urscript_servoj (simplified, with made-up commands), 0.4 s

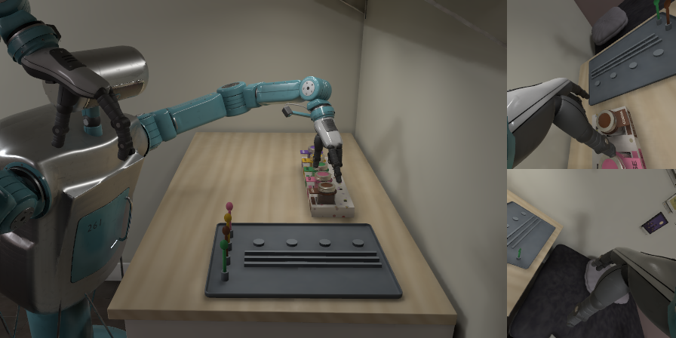R joints 170 60 -80 101 106 -114 45, 445 -314 360, 0 0 -100, 100 0 0, 96, tips 15 -12 123, 21 106 124, 4 106 125. L joints 133 55 -97 76 116 -68 -29, 671 317 118, 0 0 -100, -67 74 0, 71, tips 15 12 123, 15 -105 124, 6 -44 75. Torso joints 60. Base. Camera 880 -840 566, -32 88 -36, 94 34 0
right: servoj([2.9594, 1.0498, -1.3949, 1.7673, 1.8435, -1.9871, 0.7896])
right: rq_move(0)
right: set_thumb([0.015, -0.012, 0.123])
right: set_index([0.021, 0.106, 0.124])
right: set_middle([0.004, 0.106, 0.125])
left: servoj([2.3228, 0.9669, -1.7008, 1.3257, 2.0161, -1.1895, -0.5002])
left: rq_move(66)
left: set_thumb([0.015, 0.012, 0.123])
left: set_index([0.015, -0.105, 0.124])
left: set_middle([0.006, -0.044, 0.075])
set_torso([0.060])
set_base([0.000, 0.000, 0.0000])

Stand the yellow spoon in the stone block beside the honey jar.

left: servoj([2.3436, 0.9728, -1.6932, 1.3968, 2.0016, -1.1902, -0.4388])
left: rq_move(115)
left: set_thumb([0.015, -0.003, 0.125])
left: set_index([0.015, -0.089, 0.126])
